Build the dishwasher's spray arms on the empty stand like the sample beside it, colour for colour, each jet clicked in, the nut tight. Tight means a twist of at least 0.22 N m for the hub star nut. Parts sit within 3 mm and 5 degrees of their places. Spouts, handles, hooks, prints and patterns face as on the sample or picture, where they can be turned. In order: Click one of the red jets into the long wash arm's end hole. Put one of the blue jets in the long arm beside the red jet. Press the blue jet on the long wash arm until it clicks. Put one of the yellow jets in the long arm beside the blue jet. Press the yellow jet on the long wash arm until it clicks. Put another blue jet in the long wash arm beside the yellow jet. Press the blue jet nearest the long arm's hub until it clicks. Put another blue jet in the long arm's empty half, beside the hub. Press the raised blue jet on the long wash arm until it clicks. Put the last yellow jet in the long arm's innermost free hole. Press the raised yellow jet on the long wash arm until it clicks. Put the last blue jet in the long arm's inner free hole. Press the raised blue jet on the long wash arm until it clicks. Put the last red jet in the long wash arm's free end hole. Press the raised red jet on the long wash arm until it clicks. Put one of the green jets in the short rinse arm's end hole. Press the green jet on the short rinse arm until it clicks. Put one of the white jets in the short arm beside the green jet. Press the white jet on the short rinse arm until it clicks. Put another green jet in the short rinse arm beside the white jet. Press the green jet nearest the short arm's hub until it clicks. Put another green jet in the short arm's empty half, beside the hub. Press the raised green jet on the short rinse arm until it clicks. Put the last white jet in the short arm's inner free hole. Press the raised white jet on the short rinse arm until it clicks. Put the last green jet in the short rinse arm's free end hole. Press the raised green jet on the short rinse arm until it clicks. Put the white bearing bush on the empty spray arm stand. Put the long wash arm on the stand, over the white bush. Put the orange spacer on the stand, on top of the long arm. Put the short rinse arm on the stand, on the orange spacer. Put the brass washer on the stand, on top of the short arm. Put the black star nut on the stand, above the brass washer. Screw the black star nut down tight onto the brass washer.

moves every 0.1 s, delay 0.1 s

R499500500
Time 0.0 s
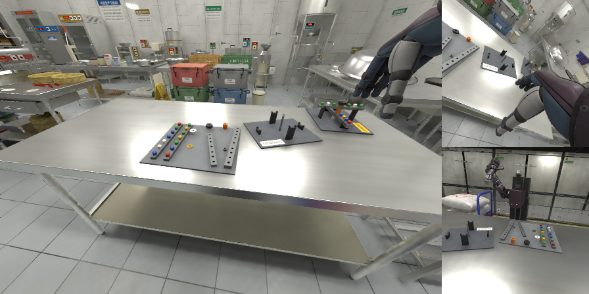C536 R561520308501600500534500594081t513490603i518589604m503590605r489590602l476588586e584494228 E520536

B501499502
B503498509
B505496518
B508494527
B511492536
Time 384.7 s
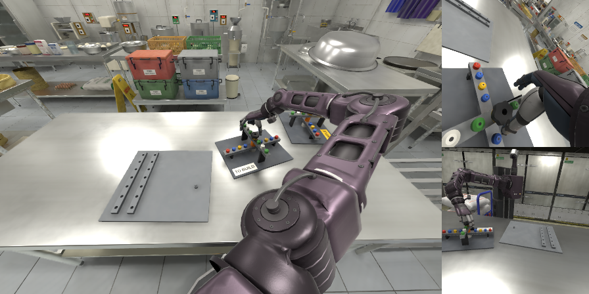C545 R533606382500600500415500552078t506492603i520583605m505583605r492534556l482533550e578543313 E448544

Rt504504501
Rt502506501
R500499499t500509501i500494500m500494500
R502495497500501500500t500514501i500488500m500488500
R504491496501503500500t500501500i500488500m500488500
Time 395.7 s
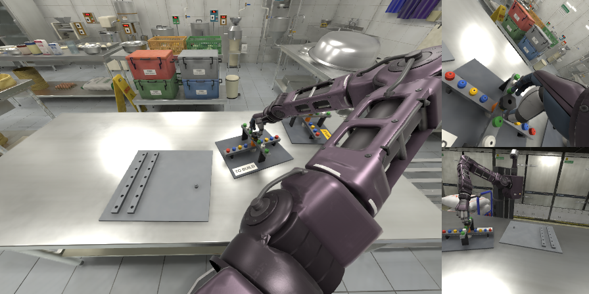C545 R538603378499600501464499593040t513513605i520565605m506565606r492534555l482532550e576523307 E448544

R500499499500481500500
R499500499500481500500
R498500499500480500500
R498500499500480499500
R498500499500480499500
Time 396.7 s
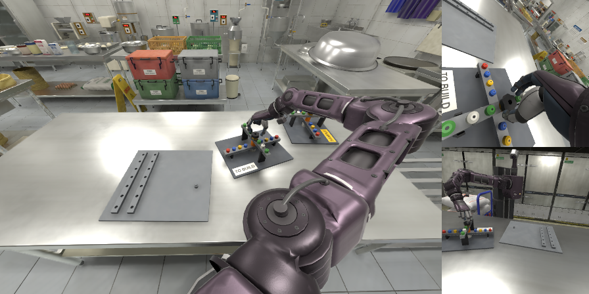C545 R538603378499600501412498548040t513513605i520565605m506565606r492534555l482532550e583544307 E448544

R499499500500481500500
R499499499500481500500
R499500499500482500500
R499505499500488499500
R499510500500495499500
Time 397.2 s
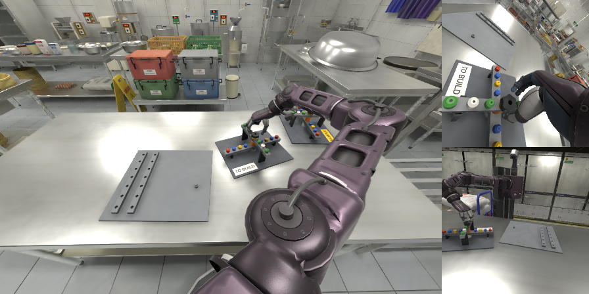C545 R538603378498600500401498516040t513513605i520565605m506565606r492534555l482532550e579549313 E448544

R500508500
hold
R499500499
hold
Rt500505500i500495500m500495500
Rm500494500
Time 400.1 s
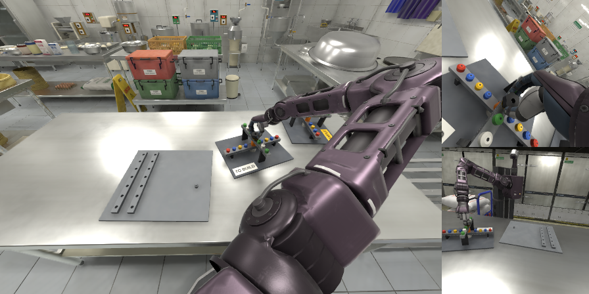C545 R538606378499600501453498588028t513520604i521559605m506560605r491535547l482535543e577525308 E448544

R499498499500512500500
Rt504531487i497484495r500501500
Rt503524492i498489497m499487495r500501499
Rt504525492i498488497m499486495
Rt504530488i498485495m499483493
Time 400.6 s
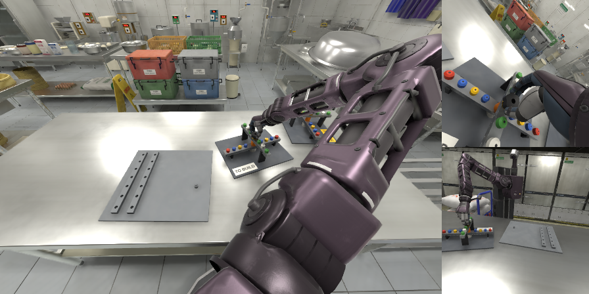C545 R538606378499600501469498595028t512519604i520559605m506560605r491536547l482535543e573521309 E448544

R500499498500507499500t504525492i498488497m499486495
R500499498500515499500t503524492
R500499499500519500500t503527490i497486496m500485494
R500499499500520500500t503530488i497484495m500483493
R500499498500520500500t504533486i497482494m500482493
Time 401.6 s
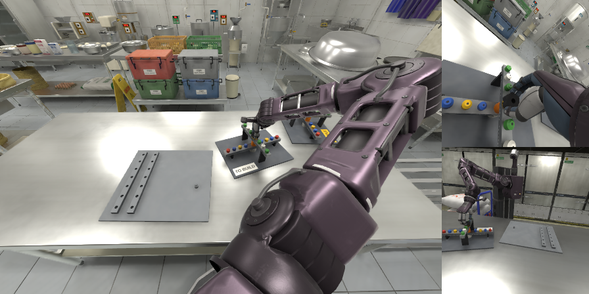C545 R538606378500600502512498599028t513520604i520559605m505560605r491536547l482535542e576528310 E448544

R500499498500516499500
R500499498499520500500
R500499498499520500500
R500499498500520500500
R500499498500519500500
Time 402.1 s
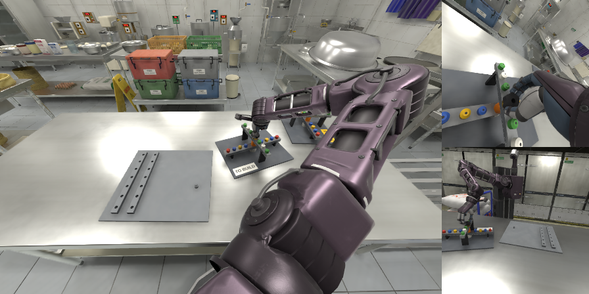C545 R538606378500600502537498593028t513520604i520559605m505561605r491536547l482535542e574531313 E448544

R500499498500512500500
hold
R500499497
hold
Rt502525491i498486496m500486495
Rt501509498i499495499m500495499
Rt500499500i500501500m500501500
Rt500497500i500503500m499503500
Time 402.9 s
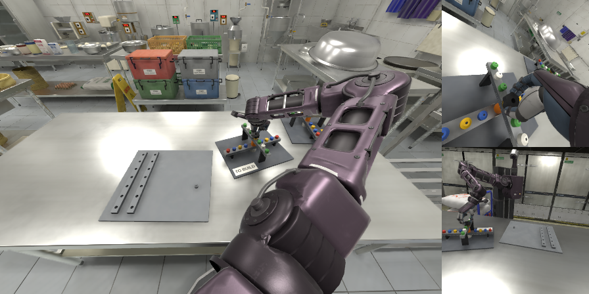C545 R538606378501600502553498585028t513519604i521560605m506561606r491536547l482535542e573534316 E448544

Rt500495500i500504500m500504500
Rt500493500i499506500m500506500r500499503l500499501
Rt500495500i499505500m500504500l500499504
Rt500498500i499501500m500500499r500498506
R499499500t500501500r500499503l501499505
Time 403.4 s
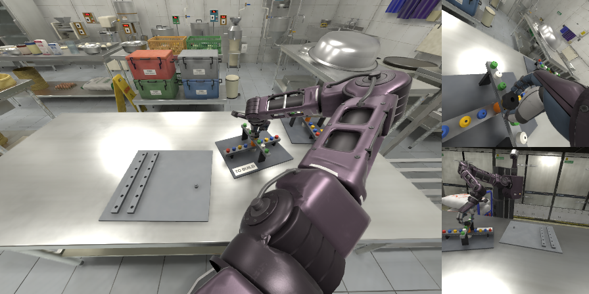C545 R538606378501600502553498585042t513512604i520567606m505568606r491535549l482534544e573534316 E448544

R499494500500498500500i500498500
R499489499500496500500m500499500r500500502l501499503
R499491499500490500500
R499496499500484500500
R500499500500482500500r500500502
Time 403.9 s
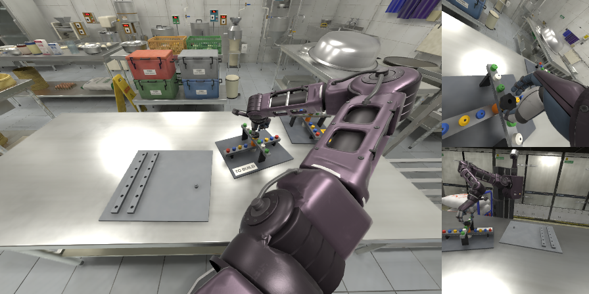C545 R538603378501600502546498589040t513513604i520565606m505566605r492534553l482532549e574532314 E448544

R500500499500481500500
R499500499500481500500
R499499500500482500500
R499499500500482500500
R500499500500481500500
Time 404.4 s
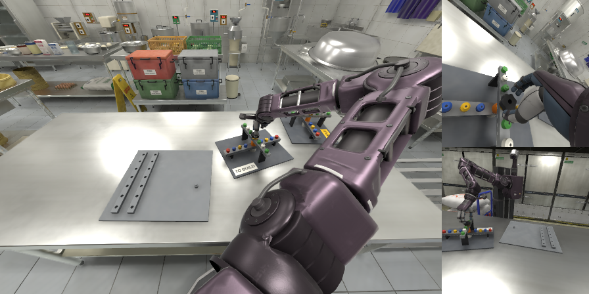C545 R538603378500600502514498599040t513513604i520565606m505565605r492534555l482532550e576527310 E448544

R499500499500481500500
R499500499500481500500
R499500499500481500500
R499500499500481500500
R500499499500481499500
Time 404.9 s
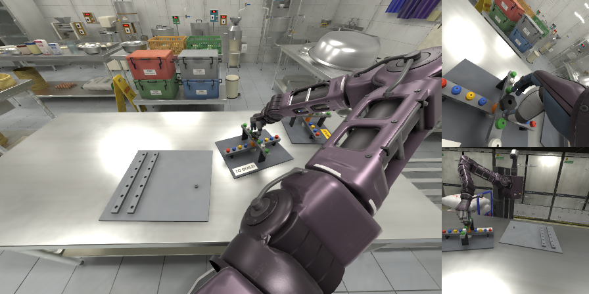C545 R538603378499600501479499598040t513513604i520565606m505565605r492534555l482532550e576523307 E448544

R500499500501482499500
R500499501501482500500
R500500500500481500500
R499501498500480500500
R498500498500481500500
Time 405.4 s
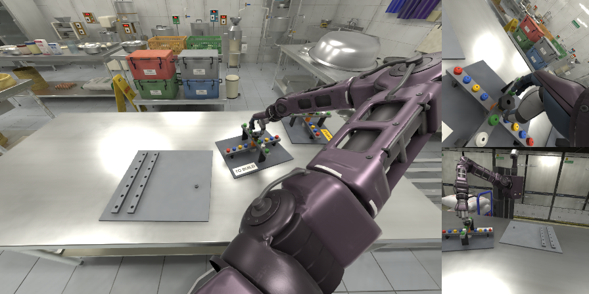C545 R539603378499600502448498585040t513513604i520565606m505565605r492534555l482532550e579527306 E448544

R498500499500481500500
R498500499500480499500
R499500500500481499500
R499500500500481499500
R499500499500481500500
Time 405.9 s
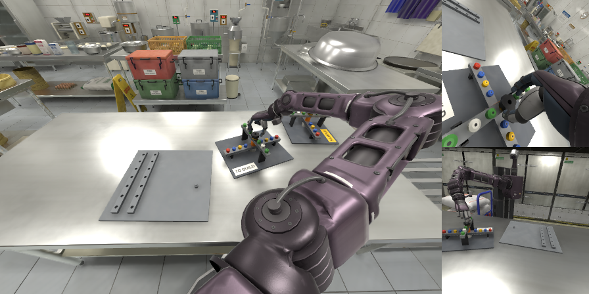C545 R538603378499600501422498562040t513513604i520565606m505565605r492534555l482532550e583540306 E448544

R498500499500481500500
R499499499500481500500
R499499500500481500500
R499500500500481500500
R499500499500481499500
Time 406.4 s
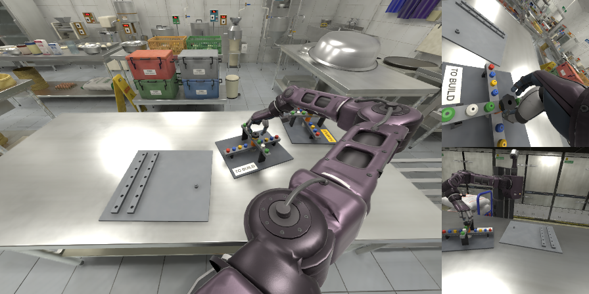C545 R538603378498600501405498532040t513513604i520565606m505565605r492534555l482532550e581547310 E448544

R499500499500482499500
R499501499500483500500
R499506500500489500500
R500510500
R500507499
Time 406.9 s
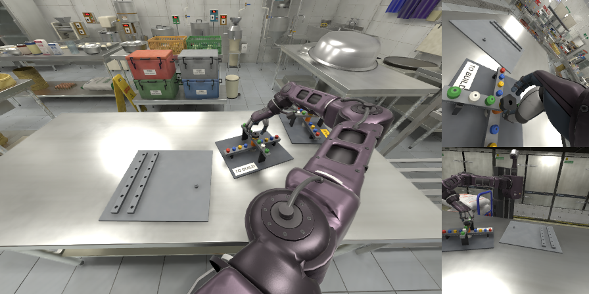C545 R538604378498600500400498502040t513513604i520565606m505565605r492534555l482532550e576550316 E448544

R499502499
R499500499
hold
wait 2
Rt500505500i500495500m500495500
hold
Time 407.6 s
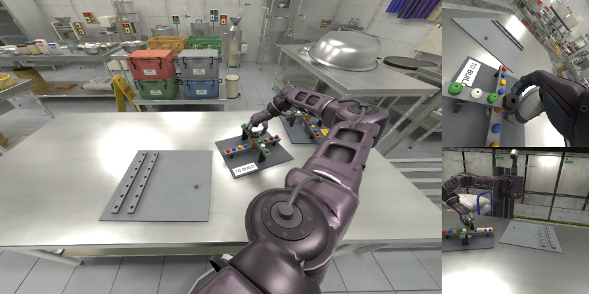C545 R538606378498600500400498502039t513513604i520565606m505565605r492534555l482532550e576550317 E448544

Ri500494500m500495500
Rt499504500i500494500m499500500
Rt500505499i500496499m500497499
Rt501519495i499491497m500491497r500500498l500501499
Rt502525492i498488496m500487496l500500498
Rr500500497l501500498
R499499499500504500500i498487497l501500498
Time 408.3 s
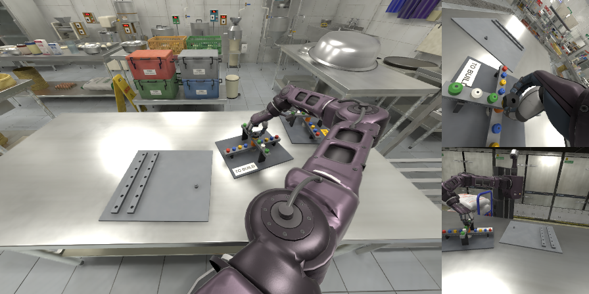C545 R538606378498600500400498502028t513519604i520560605m505561605r492534553l482533548e576550317 E448544

R499499499500511500500m500487496r500500498l501500498
R499499500501517500500r500500498l500500498
R499499500501519500500r500500498l500500498
R499499500500519500500t502525492i499486496r500500498l500500498
R499499500500519500500t502523493i499487497r500500498
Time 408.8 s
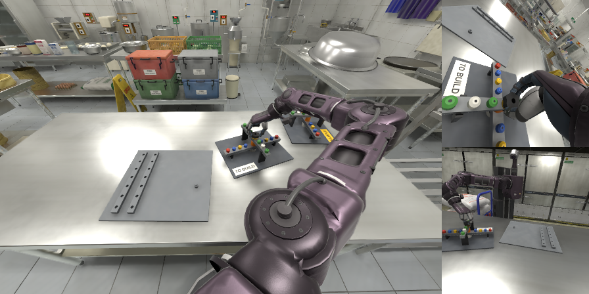C544 R538606378498600501403498526028t513519604i520559605m506561605r492534550l482533545e579548313 E448544

R499499500500519500500r500501498l500501498
R499499499500519500500t503525491i498487496
R500499500500519500500t503524493
R500499500500519500500r500501499l500501499
R500499500500519500500t503525491m499486495
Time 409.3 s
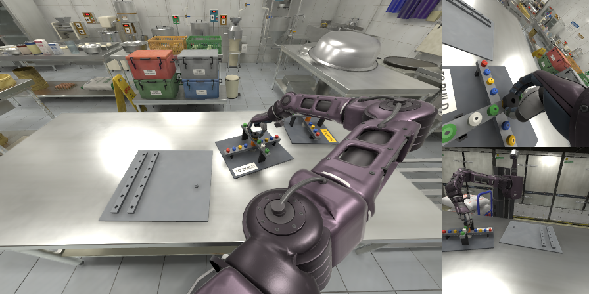C545 R538606378498600501418498557028t513519604i521559605m506561605r492534548l482534543e583543307 E448544

R500499500500519500500t504529490i497485496m498485495
R500499500500519499500t505532487i497484495m498483493r499501499l500501500
R500499500500519499500t505533487i497483495m499482493
R500499500501520500500t505533486e482465506
R501498500501520500500
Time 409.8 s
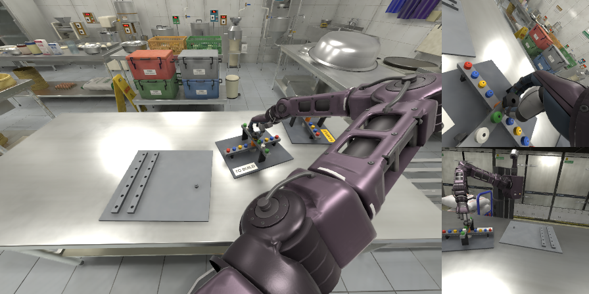C545 R538606378499600501442499582028t513519604i520559605m505560605r491536547l482535543e581532307 E448544

R499498500500515500500e474469511
hold
hold
hold
R500499500500506499500e493494503
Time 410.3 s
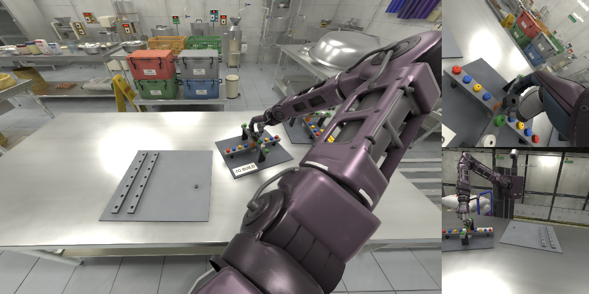C545 R538606378499600501457498590027t511519604i520558605m506560605r491536547l481535543e572520310 E448544

R500499499500512499500
R500499499500515500500
R501499500500514500500t509533486
R501499500500510500500
hold
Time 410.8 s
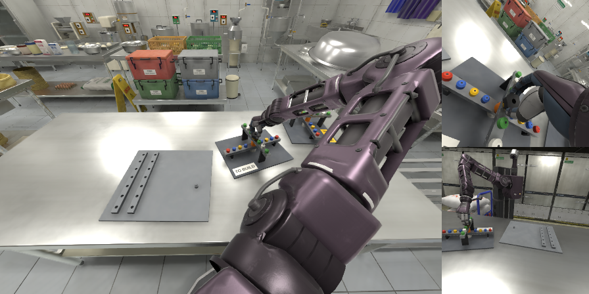C545 R538606378499600501474498597027t510519604i520558605m506561605r491536547l481535543e573522309 E448544

Rt510533486
hold
hold
R501499499500508500500
R501499499500516500500t510533485
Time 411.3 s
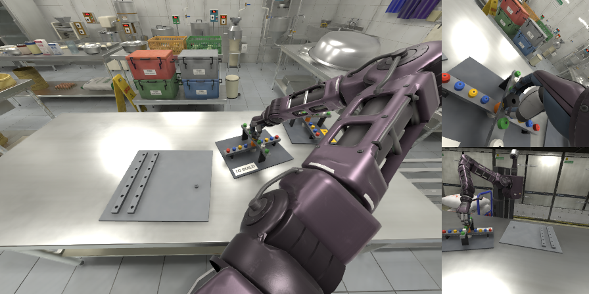C545 R538606378499600502477498597027t512519604i520558605m506561605r491536547l481535543e574523309 E448544

R501499499500520499500
R501499499500521499500
R501499499500521500500
R501499499500520500500
R501499499500514500500t509533486m498481492
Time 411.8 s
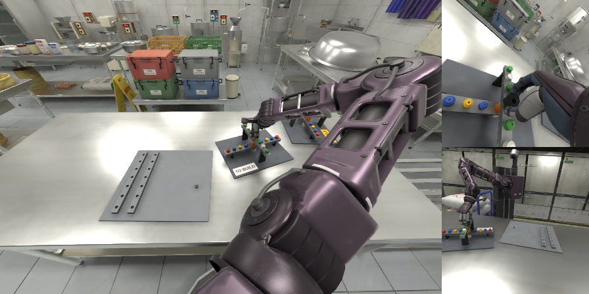C545 R538606378500600502511498599027t512520604i520558605m507561605r491536547l481535543e576527310 E448544

hold
hold
R502499498499509499500
R502499498499516499500t511533486
R502499498500513499500
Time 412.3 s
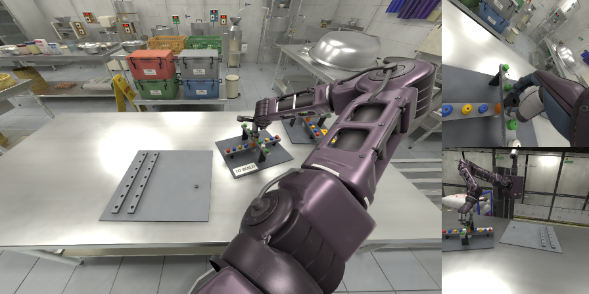C545 R537606378500600502526498597027t511520604i521557605m507562605r491536547l481535543e575529312 E448544

R503499498500506500500
R503499498t513533486m497479491
Rt503528488m498479491
Rt496514495i498489497m499484494
Rt497489505i500499500m501498499
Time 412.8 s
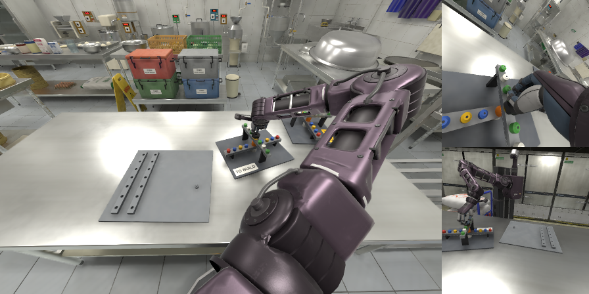C545 R537606378500600502533498594000t524547594i519552604m505556604r491536547l481535543e575531312 E448544

Rt499480508i501505501m501506501
Rt500478508i501506501m501507501
Rt500480506i500506500m500507500
Rt494474505i499507499m500508500r500499503l501498502
Rt489472505i499506499m499503500l500499502
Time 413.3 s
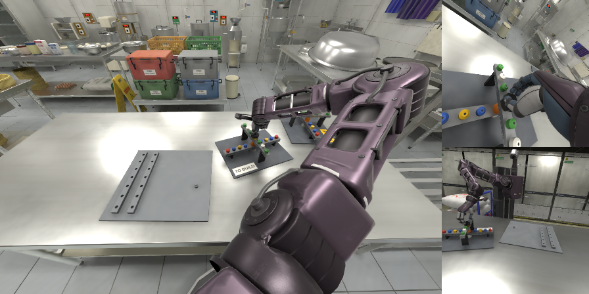C544 R538605379500600503534497594018t524533599i520561606m506565605r491536547l481535543e574530313 E448544

Rt487470504m499499500r500498506l500498505
Rt486472502i500501500l500499503
Rt491484501m500498500r500500503l500500501
Rt499504500r500500503l501499502
Rt503511501
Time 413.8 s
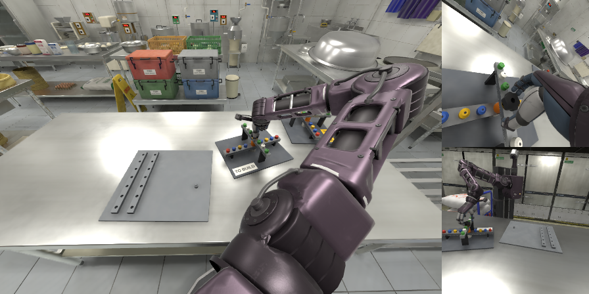C545 R538606378500600502534498594052t509501604i520566605m505566605r491534553l481533547e574530313 E448544

hold
Rt502506500l500500501
hold
Rl500501501
R499498499
R499493499
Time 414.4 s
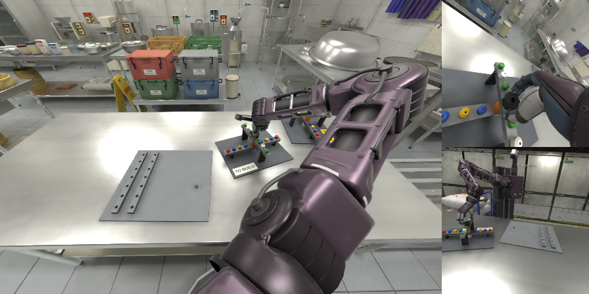C545 R538606378500600502534498594040t512513604i520566605m505566605r491534555l482532549e574530313 E448544

R499486499
R499480496500496500500
R498477493500492500500
R497474490500487500500
R497474487499483500500
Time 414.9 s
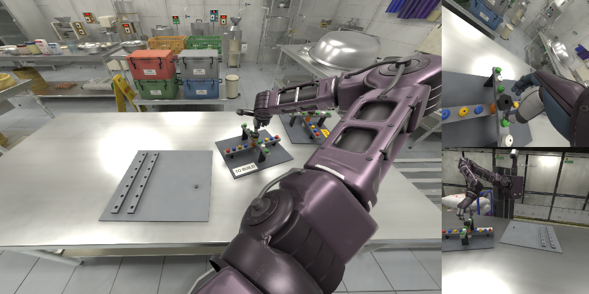C545 R538598377500600502528498596039t512514604i520566605m505565605r491534555l482533550e575526309 E448544

R497474486499481500500
R497474486500481500500
R497475486500481500500
R497475485499481500500
R497475486499481500500
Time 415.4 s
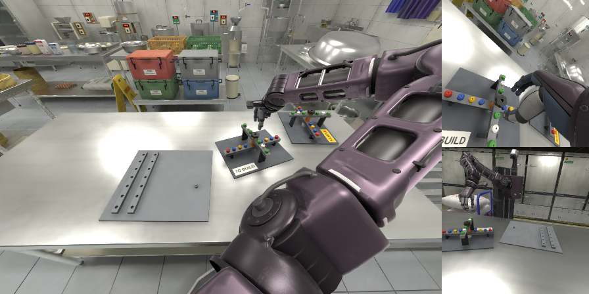C544 R537585370500600501496499600039t512514604i520566605m505565605r491534555l482533550e579516297 E448544

R497475486500481500500
R497480489500485500500
R498486492499489500500
R498493496499494500500
R498497498
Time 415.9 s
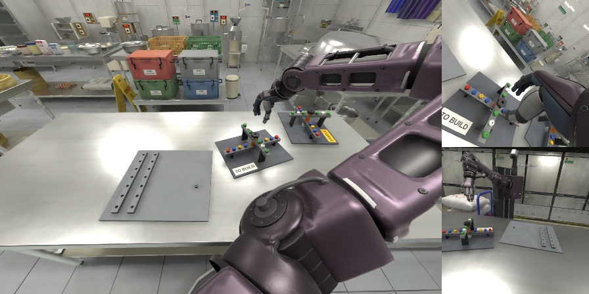C544 R536574364500600500467500594039t512514604i520566605m505565605r491534555l482533550e582515288 E448544

hold
hold
R499500500
hold
hold
